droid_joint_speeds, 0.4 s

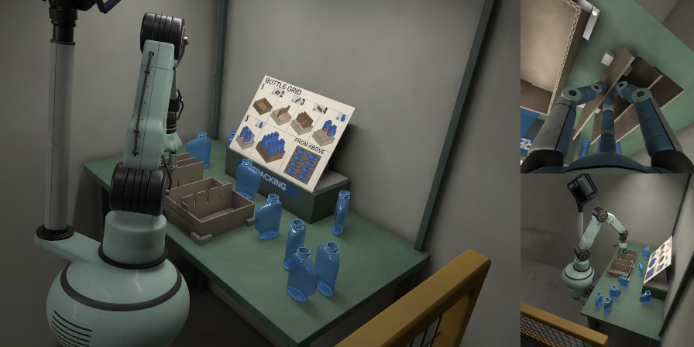R joints -30 18 115 -7 40 -35, 362 216 92, 0 -1 -100, 34 94 -1, 0, tips 0 -8 147, 6 5 146, -5 5 146. Torso joints 268. Base. Camera -808 -664 805, 82 38 -43, 46 -88 10

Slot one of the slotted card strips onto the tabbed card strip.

[0.03, -0.24, -0.10, 0.04, 0.33, 0.10, 0.89, 0.000, 0.000, 0.000, 0.000, 0.000, 0.000, 0.000, 0.000, 0.000, 0.000, 0.000, 0.000, 0.000]
